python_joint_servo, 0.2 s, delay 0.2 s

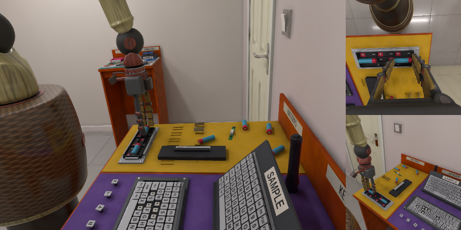R joints 6 8 45 112 0 14 16, 414 -42 42, 1 0 -100, 39 92 0, 55. Torso joints 256. Camera 346 -828 394, 20 90 -39, 96 -25 -11
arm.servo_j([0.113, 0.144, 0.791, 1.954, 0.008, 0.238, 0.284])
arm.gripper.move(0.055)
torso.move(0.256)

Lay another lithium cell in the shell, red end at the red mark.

arm.servo_j([0.112, 0.152, 0.796, 1.950, 0.010, 0.229, 0.283])
arm.gripper.move(0.070)
